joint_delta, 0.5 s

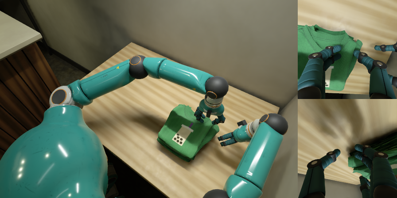R joints 122 50 -69 51 109 -95 -146, 663 -140 870, -8 33 -94, -99 4 10, 35, tips 0 -26 146, 12 26 147, -12 26 146. L joints 141 28 -82 58 -82 94 8, 615 -49 919, 17 3 -98, 60 -79 8, 30, tips 0 24 146, 12 -23 147, -12 -23 146. Torso joints 296. Base. Camera 227 -321 1578, 25 57 -78, 91 -42 -2

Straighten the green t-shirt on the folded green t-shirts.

R489490514487495486385500t500500500i500501500m500500500 L497486498481491493432499t500500500i500500500m500500501
